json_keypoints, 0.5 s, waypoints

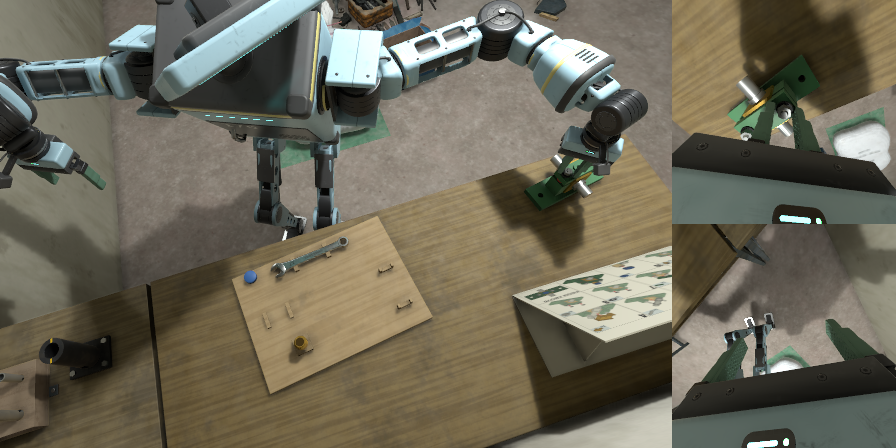R 353 -356 248, 1 0 -100, 0 -100 0, 110. L 110 774 110, 0 0 -100, -25 -97 0, 26. Base. Camera 705 358 973, -40 -14 -91, -16 98 -8
{"right": {"points": [352.3, -355.7, 367.6, 353.1, -290.6, 247.7, 352.9, -420.6, 247.6]}, "left": {"points": [109.7, 774.0, 229.6, 103.9, 751.7, 109.6, 115.4, 796.4, 109.6]}, "base": [0.0, 0.0, 0.000]}

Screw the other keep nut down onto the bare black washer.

{"right": {"points": [353.2, -355.0, 367.7, 353.4, -289.9, 247.8, 353.2, -419.9, 247.7]}, "left": {"points": [109.1, 773.6, 230.5, 128.0, 759.9, 110.6, 91.5, 788.0, 110.4]}, "base": [-0.2, -0.2, 0.000]}
